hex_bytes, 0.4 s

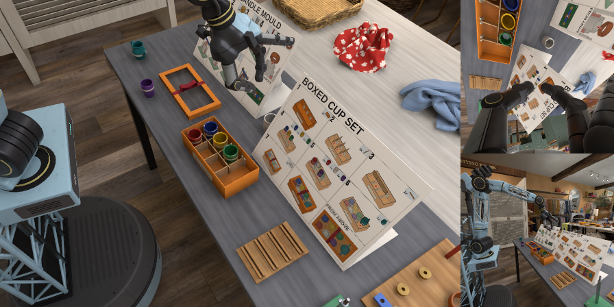R 56 564 654, 40 91 3, 58 -28 77, 12, tips 0 -19 176, 30 126 155, 0 17 178, -30 126 155. Base. Camera 863, 0 80 61, 100 0 0

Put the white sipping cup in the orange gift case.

995AC4B29977846AE9EBA800800800800800800800800800800800800800800800
